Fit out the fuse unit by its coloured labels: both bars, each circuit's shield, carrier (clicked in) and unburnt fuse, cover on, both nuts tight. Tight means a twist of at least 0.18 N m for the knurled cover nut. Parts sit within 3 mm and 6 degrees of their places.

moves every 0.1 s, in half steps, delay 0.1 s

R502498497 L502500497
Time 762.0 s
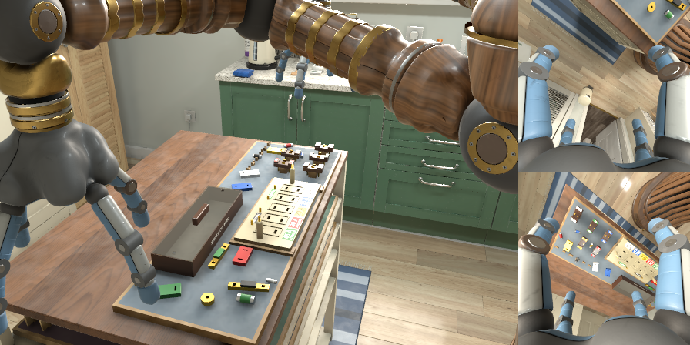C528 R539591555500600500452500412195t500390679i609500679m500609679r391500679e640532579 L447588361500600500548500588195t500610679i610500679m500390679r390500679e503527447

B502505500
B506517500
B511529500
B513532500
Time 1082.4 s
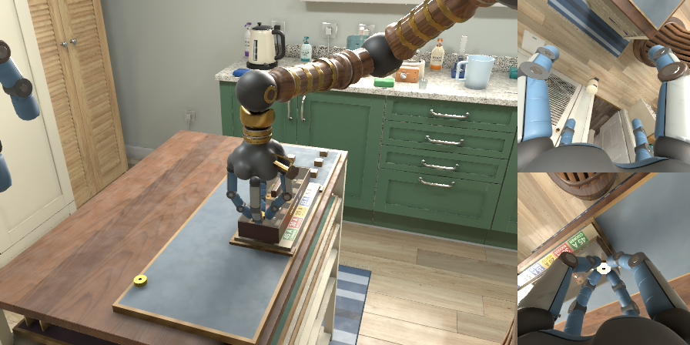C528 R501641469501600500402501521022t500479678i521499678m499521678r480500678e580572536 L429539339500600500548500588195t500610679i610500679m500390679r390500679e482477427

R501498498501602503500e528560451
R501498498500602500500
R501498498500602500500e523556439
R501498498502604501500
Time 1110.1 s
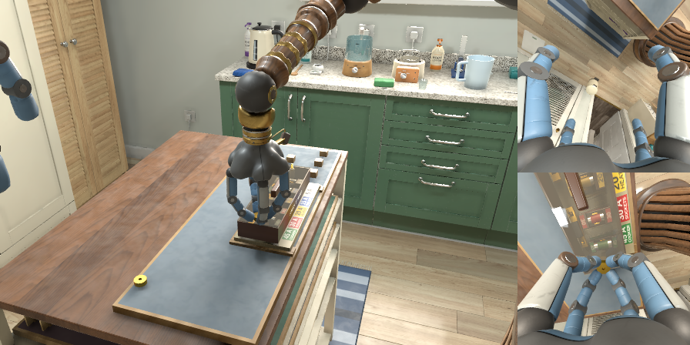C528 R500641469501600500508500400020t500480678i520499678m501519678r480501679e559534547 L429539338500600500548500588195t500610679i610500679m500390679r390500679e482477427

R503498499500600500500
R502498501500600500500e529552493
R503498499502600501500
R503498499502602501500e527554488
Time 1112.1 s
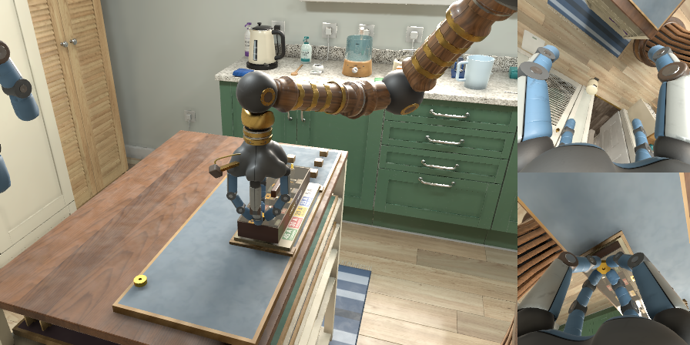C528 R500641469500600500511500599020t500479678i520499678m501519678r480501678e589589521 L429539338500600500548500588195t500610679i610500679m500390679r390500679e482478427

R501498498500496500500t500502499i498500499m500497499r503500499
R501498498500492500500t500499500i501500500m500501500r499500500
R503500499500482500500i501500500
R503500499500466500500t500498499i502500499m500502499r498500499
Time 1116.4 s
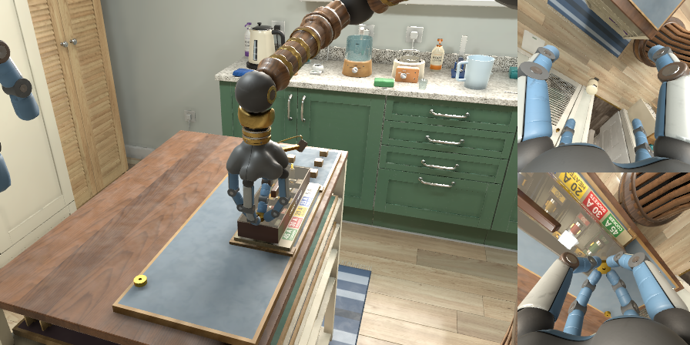C528 R500641469501600500461500408020t500480678i521500678m500520678r480500678e562540547 L429539339500600500548500588195t500610679i610500679m500390679r390500679e482477427

R502498497500502500500t500519489i474499484
R501498498
R503498499500506500500
R503498499499542502500i475497485m503472483r527502483
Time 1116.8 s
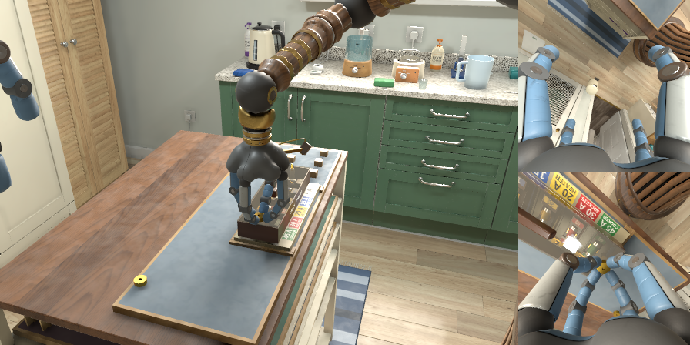C528 R500641469500600500455500411020t500481678i520501677m499520678r480499678e563541546 L429539339500600500548500588195t500610679i610500679m500390679r390500679e482477427

R503498499499574502500e521538496
R501498498500556500500
hold
hold
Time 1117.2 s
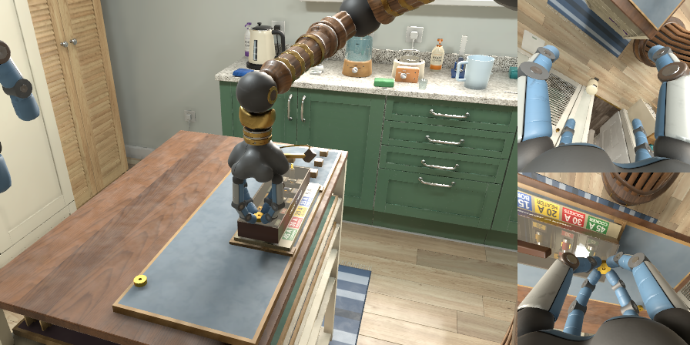C528 R500641469500600500426500433020t500481678i520500678m500520678r480499678e566547546 L429539339500600500548500588195t500610679i610500679m500390679r390500679e482478427

hold
R503498499500544500500
R503498499500580500500i474497484r527502482
R504498498500558500500
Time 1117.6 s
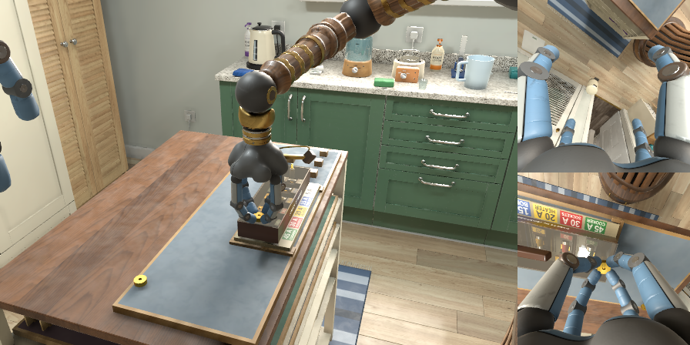C528 R500641469501600500417500444020t500480678i520500678m500520678r480499678e567549545 L429539339500600500548500588195t500610679i610500679m500390679r390500679e482478427

hold
R502498497502504501500
Ri474500484
hold
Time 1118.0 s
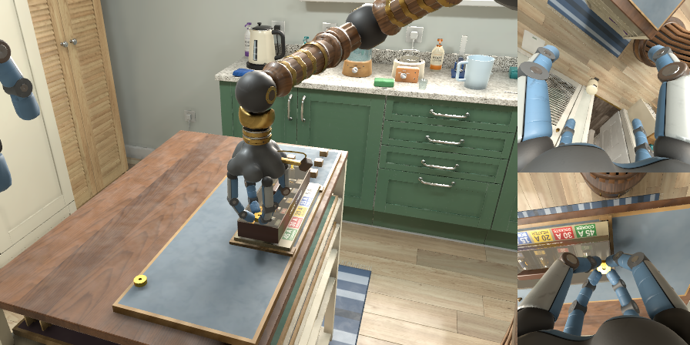C528 R500641469500600500406500467020t500480679i520498678m501520679r481501678e570554544 L429539339500600500548500588195t500610679i610500679m500390679r390500679e482478427

R502498497500506500500
R502498497499542502500e511520493
R502498497499574502500
R502498497500556500500i474503483m498472482r527498482
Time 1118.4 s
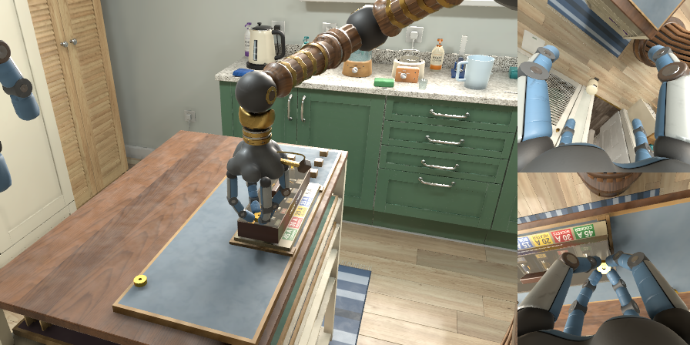C528 R500641469500600500402500480020t500480679i521497678m502520679r481502678e571555544 L429539339500600500548500588195t500610679i610500679m500390679r390500679e482477427

R501498498500522500500i474505484r527495483
Ri475507484m495472483r526493483
hold
R502498497500506500500i475508484m493473483r526492483
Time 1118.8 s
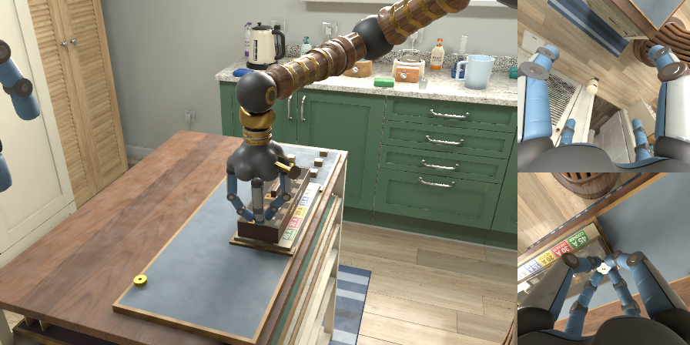C528 R500641469500600500400500505019t500481678i520495677m505519678r481504678e574560542 L429539339500600500548500588195t500610679i610500679m500390679r390500679e482477427

R502498497500542500500
R501498498502574501500i475509485r526491483e519542479
R503498499502556501500
R501498498500522500500i475511485m491473483r526489483
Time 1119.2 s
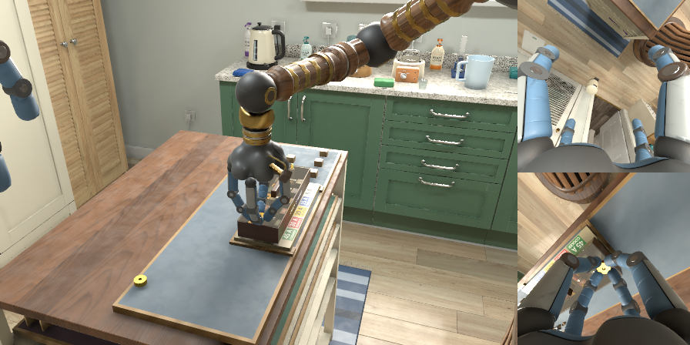C528 R500641469500600500406500533018t500481678i519495677m505519678r481504678e576565540 L429539339500600500548500588195t500610679i610500679m500390679r390500679e482477427

R501498498
hold
Rt500514492i481504489m492479488r520496488
Rt500505498i493503497m497493497r507497497
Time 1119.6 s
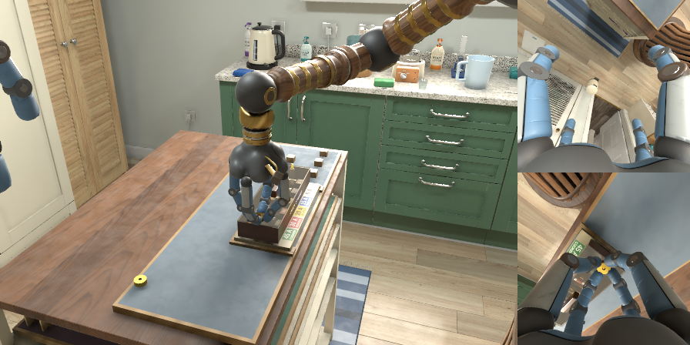C528 R500641469501600500409501541018t500481678i519496677m505519678r481503677e577567539 L429539339500600500548500588195t500610679i610500679m500390679r390500679e482477427

Rt500499500i501500500m500501500r499500500
Rt500499500i501500500m500501500r499500500
Rt500498499i502500499m500502499r499500499
Rt500498499i502500499m499502499r498499499
Rt500497500i503501500m499503500r497499500
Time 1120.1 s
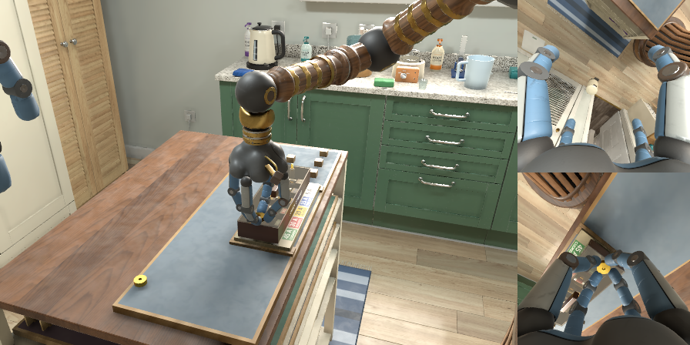C528 R500641469500600500409501542023t500479679i521495678m505521679r479504678e577567539 L429539338500600500548500588195t500610679i610500679m500390679r390500679e482477427

Rt500498500r497499500
Rt500498500m499502500r499499500
Ri501502501m498502500r499498500
Rt500499500i502503501m497502500r499498501
Ri502503501m497501501r499498501
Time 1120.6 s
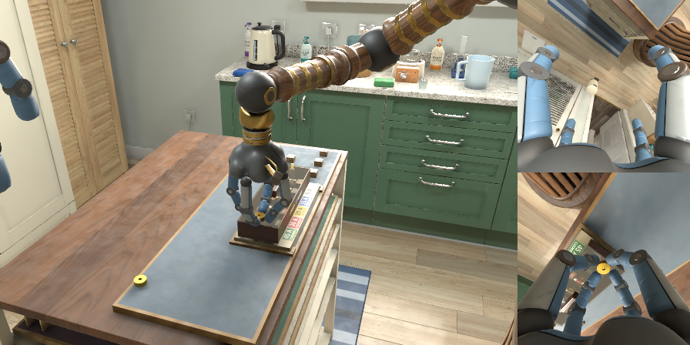C528 R500641469500600500409501542030t500475678i524497678m503524678r476502678e577567539 L429539338500600500548500588195t500610679i610500679m500390679r390500679e482477427

hold
Rt500502501i498501501m498498501r502499501
Rt500504500i496501500m499495500r505499500
R503496502t500504500i495501500m499494500
Rt500505500i495501500m500494500r506500500
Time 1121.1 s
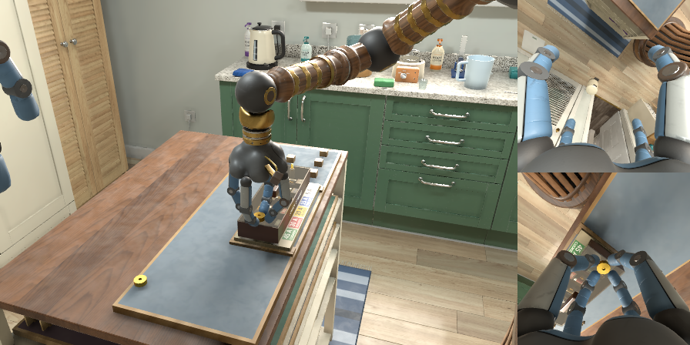C528 R500641469501600500409501542026t500478679i523500679m500523679r477500679e577567539 L429539339500600500548500588195t500610679i610500679m500390679r390500679e482477427

Rt500505500i495500500m500494500r505500500
Rt500499500i500500499m500499499r503500500
Rt500507496i488500494m500487493r511500494
Rt500514491i478500486m500477485r521500486
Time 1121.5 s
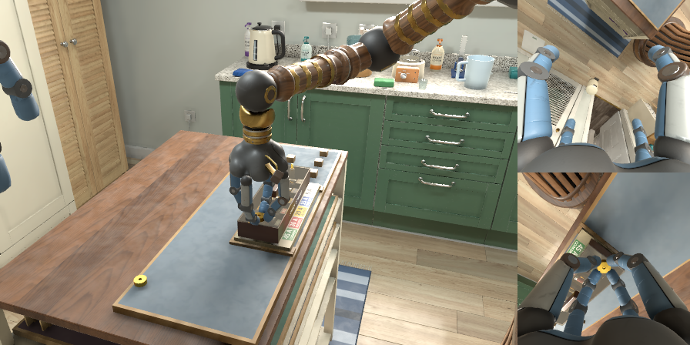C528 R500641469500600500409500542022t500479680i522500680m500521681r480500680e577566539 L429539338500600500548500588195t500610679i610500679m500390679r390500679e482477427

Rt500515491i477500487m499477486r521500486
R503498499500504500500t500514492i479500488m499479488r519500488
R503498499502528501500t500513493
R503498499502548501500i479501488
